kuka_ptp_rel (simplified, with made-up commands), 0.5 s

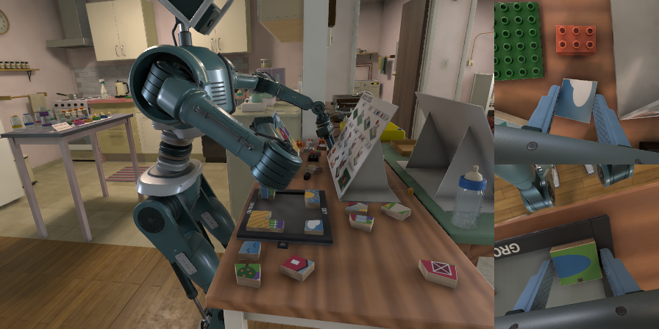R joints 57 22 -91 125 -123 96 106, 255 -29 31, 1 0 -100, 8 100 0, 59. L joints 80 65 -106 71 -78 44 -18, 542 472 27, 35 -12 -93, -33 -94 -1, 42. Torso joints 401. Base. Camera 319 -878 405, -13 94 -32, 99 13 -5

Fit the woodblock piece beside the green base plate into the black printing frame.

R: PTP_REL {A1 4.65, A2 3.70, A3 3.42, A4 4.18, A5 5.37, A6 1.75, A7 -7.36}
L: PTP_REL {A1 6.27, A2 10.19, A3 0.95, A4 16.67, A5 -6.19, A6 6.13, A7 2.92}
L: GRIP(39.2)
